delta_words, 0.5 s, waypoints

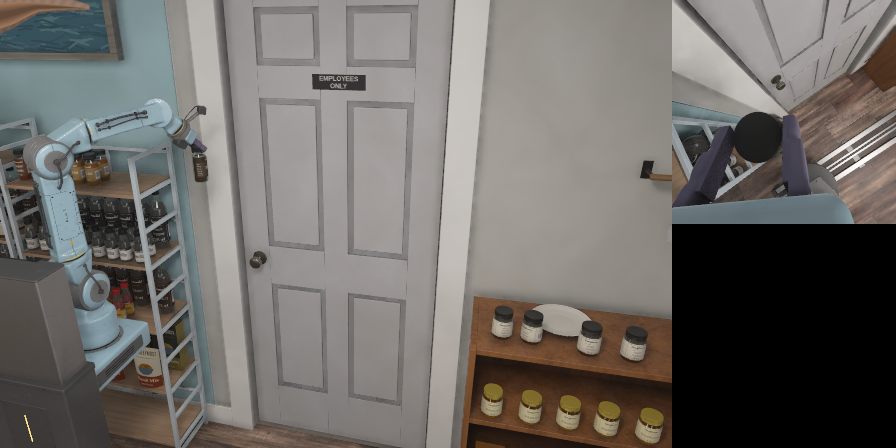R -437 423 1687, 47 69 55, 76 0 -65, 46. Base. Camera 968, -1 38 92, 100 1 0

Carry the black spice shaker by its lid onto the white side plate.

R right 0 tipaway 0 close 9 B500398501
